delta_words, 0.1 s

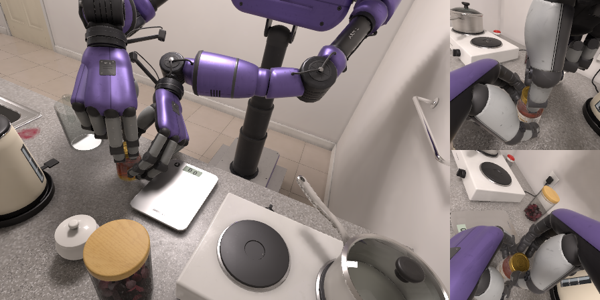R -202 462 544, 0 100 0, 25 0 -97, 50, tips 27 41 218, 42 117 219, 11 118 219, -18 75 98, -39 73 89. L -196 537 551, -53 70 -48, -63 5 78, 61, tips 26 -38 218, 41 -126 219, 11 -124 219, -17 -75 98, -39 -73 89. Camera 1489, 9 63 77, 99 -14 0

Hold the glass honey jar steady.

R down 7 tipaway 0 close 15t500508498i499496499m500496499r500500500l501499500 L up 1 tipaway 0 close 14t504466492i498516497m499518495r499500500l501501500
